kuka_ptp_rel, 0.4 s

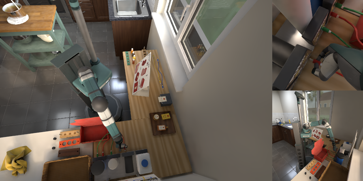R joints 21 67 90 7 125, 628 -200 795, 70 26 -66, -48 -51 -71, 2, tips 18 34 106, 19 57 108, 6 45 63. Torso joints 736. Base. Camera 661 -209 2037, -23 38 -89, 78 62 6

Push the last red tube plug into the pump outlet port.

PTP_REL {A1 0.14, A2 0.13, A3 -0.56, A4 0.45, A5 3.04}
GRIP(0.0)
